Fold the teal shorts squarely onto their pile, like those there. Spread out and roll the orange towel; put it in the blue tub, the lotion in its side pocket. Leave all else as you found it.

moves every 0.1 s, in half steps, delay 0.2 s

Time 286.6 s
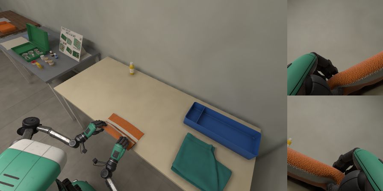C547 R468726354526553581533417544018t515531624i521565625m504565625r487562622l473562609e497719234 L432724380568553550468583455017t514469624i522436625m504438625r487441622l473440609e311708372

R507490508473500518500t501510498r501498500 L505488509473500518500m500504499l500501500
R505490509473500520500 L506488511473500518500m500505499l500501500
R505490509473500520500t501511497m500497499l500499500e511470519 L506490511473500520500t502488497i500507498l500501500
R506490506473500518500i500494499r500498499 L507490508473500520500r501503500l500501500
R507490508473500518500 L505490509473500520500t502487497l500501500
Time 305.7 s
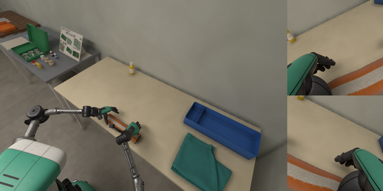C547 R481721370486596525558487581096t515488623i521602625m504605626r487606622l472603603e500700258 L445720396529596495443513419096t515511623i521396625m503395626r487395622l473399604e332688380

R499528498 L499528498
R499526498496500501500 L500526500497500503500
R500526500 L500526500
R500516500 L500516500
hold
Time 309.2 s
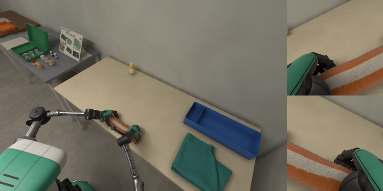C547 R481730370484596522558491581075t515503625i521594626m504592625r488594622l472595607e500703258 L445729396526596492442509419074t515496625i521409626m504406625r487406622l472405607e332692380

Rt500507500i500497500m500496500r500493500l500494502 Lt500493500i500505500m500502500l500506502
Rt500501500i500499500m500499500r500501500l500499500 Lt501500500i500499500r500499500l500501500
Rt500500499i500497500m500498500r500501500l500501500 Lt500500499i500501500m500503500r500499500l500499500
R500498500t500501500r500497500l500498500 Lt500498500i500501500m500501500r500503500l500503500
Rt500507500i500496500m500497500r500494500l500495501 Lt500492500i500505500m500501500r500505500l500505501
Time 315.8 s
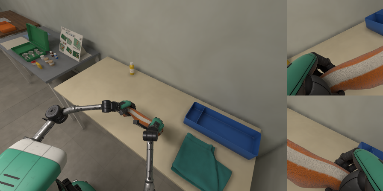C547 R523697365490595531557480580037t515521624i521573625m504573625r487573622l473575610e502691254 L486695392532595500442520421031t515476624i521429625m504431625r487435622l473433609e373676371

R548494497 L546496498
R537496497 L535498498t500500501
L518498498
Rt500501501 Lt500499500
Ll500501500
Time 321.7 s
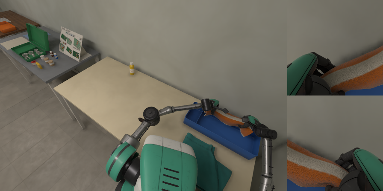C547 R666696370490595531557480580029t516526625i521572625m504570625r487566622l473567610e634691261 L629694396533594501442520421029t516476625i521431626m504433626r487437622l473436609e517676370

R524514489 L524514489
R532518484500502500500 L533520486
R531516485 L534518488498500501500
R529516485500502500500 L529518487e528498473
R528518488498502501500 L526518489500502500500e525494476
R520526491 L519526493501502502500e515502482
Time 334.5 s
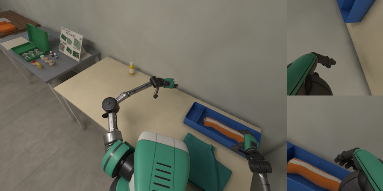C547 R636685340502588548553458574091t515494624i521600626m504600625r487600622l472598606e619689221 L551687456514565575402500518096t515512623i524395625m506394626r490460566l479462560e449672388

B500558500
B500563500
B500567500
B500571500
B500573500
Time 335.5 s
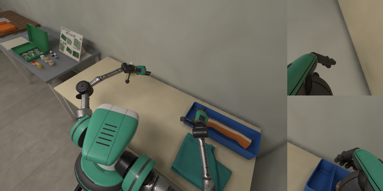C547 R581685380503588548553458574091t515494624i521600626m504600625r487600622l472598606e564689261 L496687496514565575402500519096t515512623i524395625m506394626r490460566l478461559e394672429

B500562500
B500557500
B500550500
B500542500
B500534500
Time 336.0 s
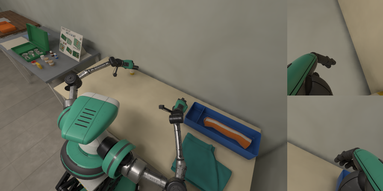C547 R555685399503588548553458574091t515494624i521600626m504600625r487600622l472598606e539689280 L471687515514565575402500519096t515512623i524395625m506394626r490460566l478461559e369672447

B500527500
B500518500
B500509500
hold
hold
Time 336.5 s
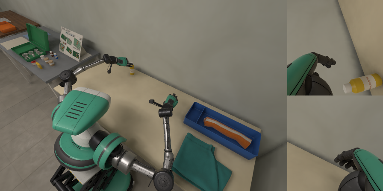C547 R546685406503588548553458574091t515494624i521600626m504600625r487600622l472598606e529689287 L461687522514565575402500519096t515512623i524395625m506394626r490460566l478461559e359672454

hold
hold
hold
hold
Li499499500r500501506l501501503
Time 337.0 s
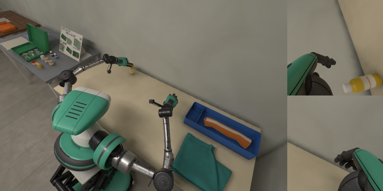C547 R546685406502588548553458574091t515494624i521600626m504600625r487600622l472598606e529689287 L461687522514565575402500519096t515512623i524395625m506394626r490460566l478461559e359672455

Li498499500m499500500r499495532l502504516
Lr498465553l498486541
Li498500500m498500500r498436545l493451544
Lr499441520l492438524
Lr500474502l494455501
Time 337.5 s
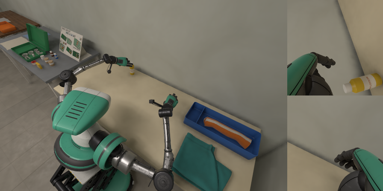C547 R546685406502588548553458574091t515494624i521599626m504600625r487600622l472598606e529689287 L461687522514565575402500519096t515512623i521396625m505394626r488427621l476445604e359672455

Lr500489498l500480494
Lt500499500i500501500m500501499r500497499l500492496
L506510506t500497501i500502501m500501500
L514526514i500502501m500503500r500502500l500499500
L518536521
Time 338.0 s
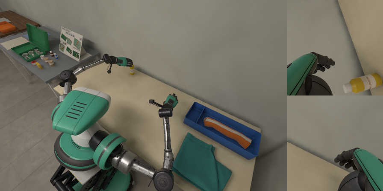C547 R546685406502588548553458574091t515494624i521600626m504600625r487600622l472598606e529689287 L462687522514565575402500519096t515511623i521396625m504395625r488395622l472397603e360672455

L521538522t500497501i500502501m500501500r500501500l500499500
L520538520i500499500r500502500l500502501
L520536520502500499500t500494501i500501500m500501500r500504500l500503502
L518536521t500498500i500502500m500503500r500503500l500501500
L520536520t500498500i500502500m500505500r500503500l500502501
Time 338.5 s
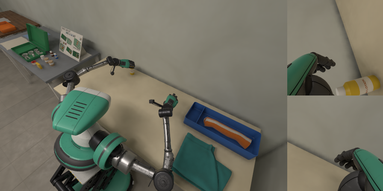C547 R546685406502588548553458574091t515494624i521599626m504600625r487600622l472598606e529689287 L467697528514565575402500518093t515506625i521399626m504397625r488399622l472399604e366675457

L516532526m500505500r500502500l500501501
L512524532t500498499m500504500r500503500l500501501
L507518536502498499500m500503500
L505518537t500498500i501497498m500503500r500503500l500502501
L505518538t500497500i501493498m500501500e532508501
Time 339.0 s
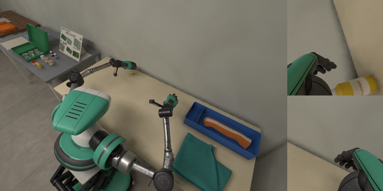C547 R546685406502588548553458574091t515494624i521599626m504600625r487600622l472598606e529689287 L471705535514564575402500518083t515502624i520405627m504403625r488403622l472404606e373679458

L505518538t500498500i500491498r500501500l500501500
L507518538t500498500i500497498m500503500r500502500l500501501
L507518536i500506499
L505512526t500495500i500499500m500501500
Lt500499500m500501500
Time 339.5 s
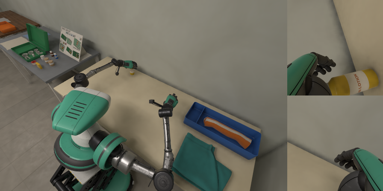C547 R546685406502588548553458574091t515494624i521600626m504600625r487600622l472598606e529689287 L473710545514564575402500518079t515499624i521404626m504407625r488406622l472406607e383683458

Li500503499
Li500504500
Lt499500500i500503499m500501500r500502500l500501501
L500500500t500494500i500505500m500507500r500507500l500506502
Lt500489500i500511500m500512500r500512500l500509502
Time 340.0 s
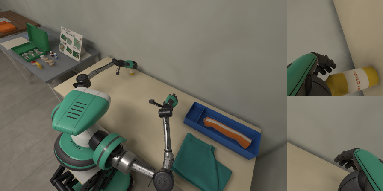C547 R546685406502588548553458574091t515494624i521599626m504600625r487600622l472598606e529689287 L473711547514564576402500518077t515498624i521404626m504408625r488407622l472406607e384684458

Lt500490500i500511500m500506500r500506500l500505501
Lt500496500i500509500m500505500r500505500l500500499
Lt500498500i500504500l499497498
Li500500499m500501500l499500498
Lt500493500i500502500m500502500
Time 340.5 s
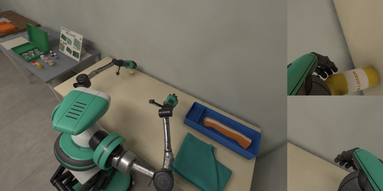C547 R546685406502588548553458574091t515494624i521600626m504600625r487600622l472598606e529689287 L473711547514564576402500518054t515488624i521418626m504419625r488418622l473417611e384684458

Lt500498500i500503500r500502500l500496498
Lt500496500i500505500m500505500r500505500l500500499
Lt500496500i500505500m500505500l500505500
Li500505500m500505500r500505500
Lt500501500i500505500m500500499r500505500l500506500
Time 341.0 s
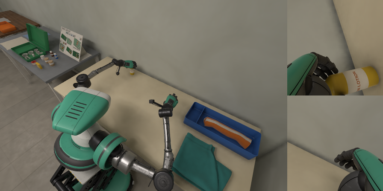C547 R546685406502588548553458574091t515494624i521600626m504600625r487600622l472598606e529689287 L473711547514564576402500518045t515483625i521423625m504423626r488423622l473418609e384684458

Lt500495499i500502499m500502499r500505500l500506500
Lt501488498i500504499m500503499
Lt501481496i500507499m500505499
Li500508499
Li500509499m500507499r499501500l500501500
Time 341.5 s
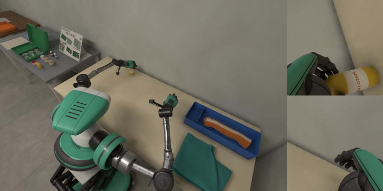C547 R546685406502588548553458574091t515494624i521600626m504600625r487600622l472598606e529689287 L473711547514564576402500518043t515481624i521424625m504423625r488429622l472426609e384684458

Li500510498
Lr500501500l500501500
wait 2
L499488498
L499478496
L499470496
L499470496
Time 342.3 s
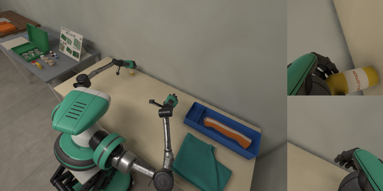C547 R546685406502588548553458574091t515494624i521599626m504600625r487600622l472598606e529689287 L473710547514564575402500518042t516481624i521424625m504423625r488430622l472427609e384683458

L499468496
L499468492
L506464476
L515458460
L520452450e486466497
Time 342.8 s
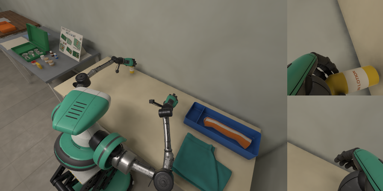C547 R546685406502588548553458574091t515494624i521599626m504600625r487600622l472598606e529689287 L473702545514564575402500518042t516481624i521424625m504423625r488430622l472427609e383680457

L521454448e487464494
L521454448
L523456447
L532470442
L543484436498502501500
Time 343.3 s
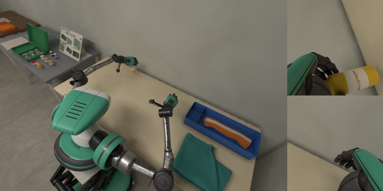C547 R546685406502588548553458574091t515494624i521600626m504600625r487600622l472598606e529689287 L478691533514564576402500518042t516481624i521424625m504423625r488430622l472427609e380672456

L550492433
L550492433e518476491
L547492432
L549490431t499484497i499509499m501507498
L549494431
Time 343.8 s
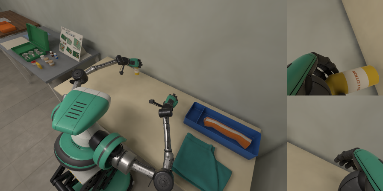C547 R546685406502588548553458574091t515494624i521600626m504600625r487600622l472598606e529688287 L490688516514565575402500518042t516481624i521424625m504423625r488430622l472427609e384666454

L550494433
L550494433e531482485
L547492432e534476481
L547492432
L547490432
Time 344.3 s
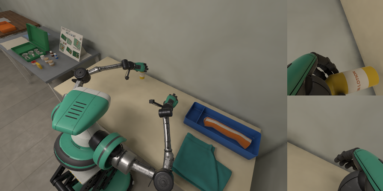C547 R546686406502588548553458574091t515494624i521600626m504600625r487600622l472598606e529689287 L503687499514565575402500518042t515481624i521424625m504423625r488430622l472427609e392662451

L549492431
L550492433
L550492433e544488473
L546494434e545486471
L541494443e539490473
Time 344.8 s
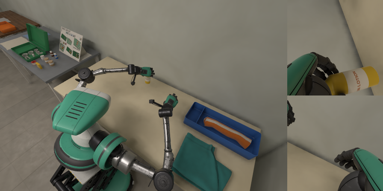C547 R546685406502588548553458574091t515494624i521599626m504600625r487600622l472598606e529689287 L516685482514565575402500518042t515481624i521424625m504423625r488430622l472427609e404659445

L533496452e534494477
L529496457
L527498458
L527500458
L526498461
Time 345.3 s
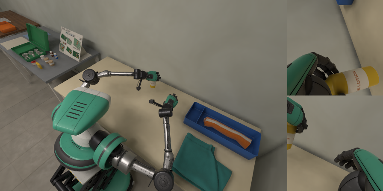C547 R546685406502588548553458574091t515494624i521599626m504600625r487600622l472598606e529689287 L525684469513565575402500518042t515481624i521424625m504423625r488430622l472427609e413658439

L516496475
L507498489
hold
hold
hold
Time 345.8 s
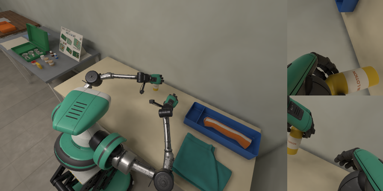C547 R546685406502588548553458574091t515494624i521600626m504600625r487600622l472598606e529689287 L530685462513565575402500518042t515481624i521424625m504423625r488430622l472427609e416658436

B500496500
B500488500
B500479499
B500470499
B500462499
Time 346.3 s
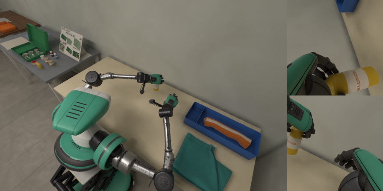C547 R548685405503588548553458574091t515494624i521599626m504600625r487600622l472598606e533689284 L532684461514565575402500518042t515481624i521424625m504423625r488430622l472427609e420658434

B500455499
B500449498
B500443499
B499439499
B499437498
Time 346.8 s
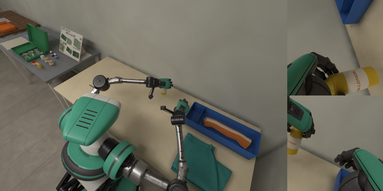C547 R567685390503588548553458574091t515494624i521599626m504600625r487600622l472598606e552689269 L551685447514565575402500519042t515481624i521424625m504423625r488430622l472427609e440658419

B500435498
B500435498
B500436499
B500439498
B500442499
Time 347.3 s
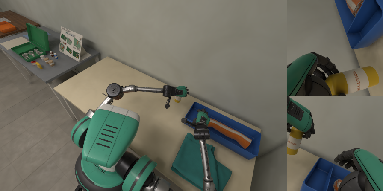C547 R594686369503588548554458573091t515494624i521599626m504600625r487600622l472598606e578689248 L578685426514565575402500519042t515481624i521424625m504423625r488430622l472427609e467658399

B499448498
B500454499
B500461499
B500468499
B500477499
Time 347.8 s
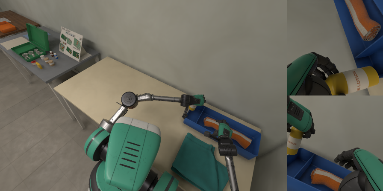C547 R616685352503588548554458573091t515494624i521599626m504600625r487600622l472598606e598689232 L600684408515564575402500520042t515481624i521424625m504423625r488430622l472427609e488658383

B500486500
hold
hold
Lt500484497m500508497
hold
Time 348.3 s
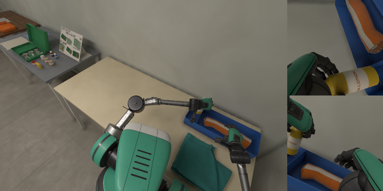C547 R622686346503588548554458573091t515494624i521599626m504600625r487600622l472598606e603689228 L607685403515564575402500520042t515481624i521424625m504423625r488430622l472427609e493658379

hold
L496504506
L490512514
L487516522
L490518519
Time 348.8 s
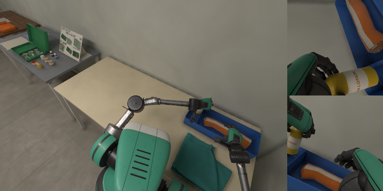C547 R622685346503588548554458573091t515494624i521599626m504600625r487600622l472598606e603689228 L606685404515564575402500520042t515481624i521425625m504424625r488430622l472427609e492659380

L493524511
L497532503
L499536498
L499536498
L499536498
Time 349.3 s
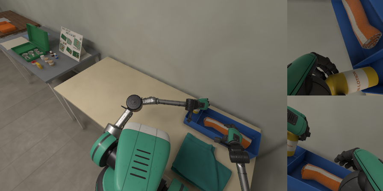C547 R622685347503588548554458573091t515494624i521599626m504600625r487600622l472598606e603689228 L605692407515564575402500520042t515481624i521425625m504424625r488430622l472427609e490661383

L497536499e499504503
L498536501
L499534498
L499528498
L499520498
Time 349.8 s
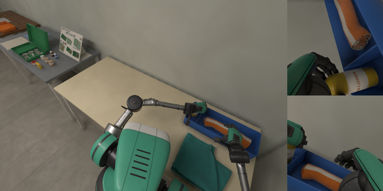C547 R622685347503588548554458573091t515494624i521600626m504600625r487600622l472598606e603689228 L605702407515564575402500520042t515481624i521425625m504424625r488430622l472427609e491664384

L500514500
L499514498
hold
L497502499
hold
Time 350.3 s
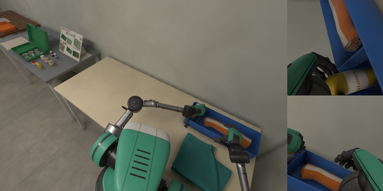C547 R622685347503588548554458573091t515494624i521600626m504600625r487600622l472598606e603689228 L605708407515564575402500520042t515481624i521425625m504424625r488430622l472427609e491666385

hold
hold
L499500498
L500502500
L500504500
L499504498
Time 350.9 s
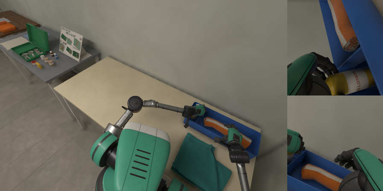C547 R622685347503588548554458573091t515494624i521599626m504600625r487600622l472598606e603689228 L605708407515564575402500520042t515481624i521425625m504424625r488430622l472427609e491666385

L499502498
L499502498
L500502500
L499504498
L497504499
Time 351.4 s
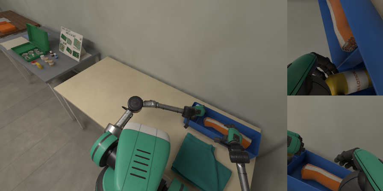C547 R622685347503588548554458573091t515494624i521599626m504600625r487600622l472598606e603689228 L605709407515564575402500520042t515481624i521425625m504424625r488430622l472427609e491667385

L500498500
L500498500
L500498500
hold
hold
